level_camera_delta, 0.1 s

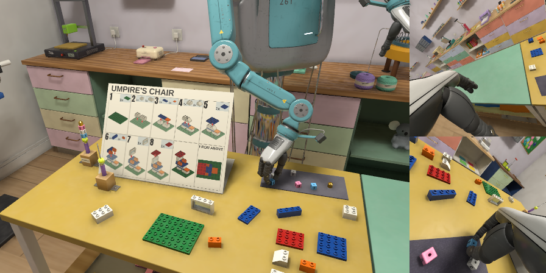R 189 560 728, 0 100 0, -86 0 -51, 5, tips 15 31 124, 16 59 126, 7 44 74. L 558 231 861, 0 100 0, -32 0 95, 96, tips 15 12 123, 21 -106 124, 4 -106 125. Base. Camera 580, -1 49 87, 100 2 0

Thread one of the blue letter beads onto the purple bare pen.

R500500500500500500495t501511497i502490497m500500497 B500500500
